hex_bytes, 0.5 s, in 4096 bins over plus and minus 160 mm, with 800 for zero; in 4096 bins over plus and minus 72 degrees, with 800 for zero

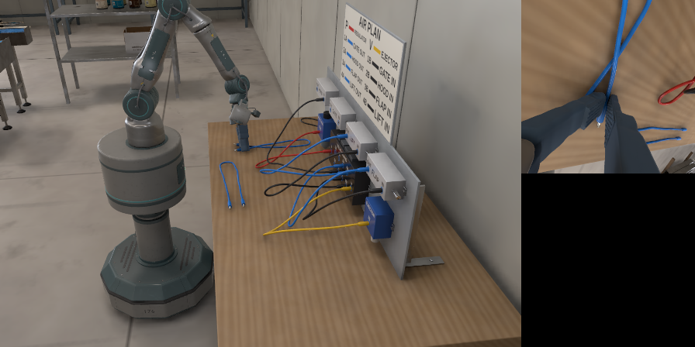R -72 852 1676, 11 91 -41, 23 -42 -88, 7. Base. Camera 1663, -1 50 87, 100 1 0

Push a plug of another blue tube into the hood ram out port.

8008707137FE7FF7FCF55800800800
